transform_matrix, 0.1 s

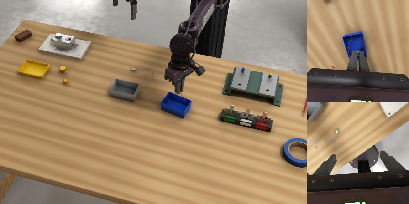R 442 44 232, 0 0 -100, 0 -100 0, 110. L 500 447 119, 0 0 -100, 100 7 0, 5. Camera 1352 1314 1305, -45 -53 -72, -77 64 1
right matrix: 1.000 0.001 -0.002 0.442 0.001 -1.000 -0.002 0.044 -0.002 0.002 -1.000 0.232; gripper: 0.110
left matrix: -0.068 0.998 0.003 0.500 0.998 0.068 0.005 0.447 0.004 0.003 -1.000 0.119; gripper: 0.005

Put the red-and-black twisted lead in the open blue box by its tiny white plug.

right matrix: 1.000 0.001 -0.001 0.442 0.001 -1.000 -0.001 0.044 -0.001 0.001 -1.000 0.232
left matrix: -0.112 0.994 0.002 0.500 0.994 0.112 0.004 0.445 0.003 0.002 -1.000 0.101; gripper: 0.000
